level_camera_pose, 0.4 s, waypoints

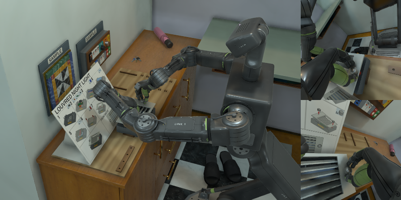R -21 1087 1432, -3 100 4, -54 -5 84, 23, tips 15 27 124, 24 66 125, 6 66 125, -10 41 56, -22 42 51. L -77 1085 1279, 4 100 2, -92 5 -40, 25, tips 15 -27 125, 24 -68 125, 6 -66 125, -10 -42 58, -22 -41 52. Base. Camera 1181, 1 61 80, 100 -2 0
R495772608497600504446495584023t500500500i500500500m500500500r500500500l500500500 L481771570504600502408505460025t500500500i500500500m500500500r500500500l500500500 B500500500

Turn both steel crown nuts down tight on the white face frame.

R495772608496600503434495575028t500498500i500503500m500503500r500499504l500500501 L481771569504600502416504446029t500503500i500499501m500498500r500500503l501501503
